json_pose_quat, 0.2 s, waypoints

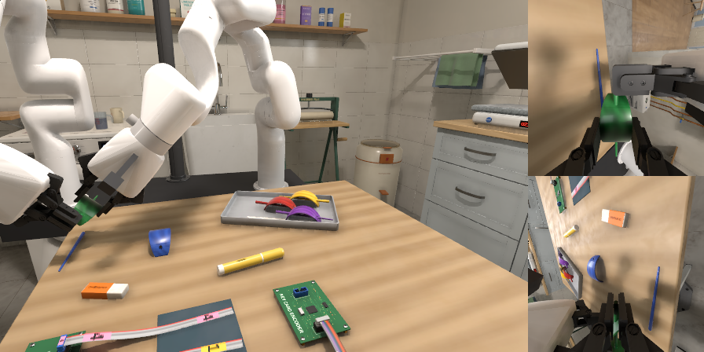R 495 -147 85, -2 71 -71, 0 -71 -71, 6. L 433 -111 90, -1 -71 -71, -1 -71 71, 39. Camera 1013 92 309, -93 21 -32, 22 98 0
{"right": {"position": [0.495, -0.147, 0.085], "rotation": [0.381, -0.924, -0.002, 0.008], "gripper": 0.006}, "left": {"position": [0.433, -0.111, 0.090], "rotation": [0.384, 0.923, -0.004, -0.002], "gripper": 0.039}}

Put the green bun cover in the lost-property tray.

{"right": {"position": [0.495, -0.145, 0.085], "rotation": [0.383, -0.924, -0.003, 0.013], "gripper": 0.000}, "left": {"position": [0.438, -0.109, 0.090], "rotation": [0.384, 0.923, 0.000, 0.002], "gripper": 0.000}}
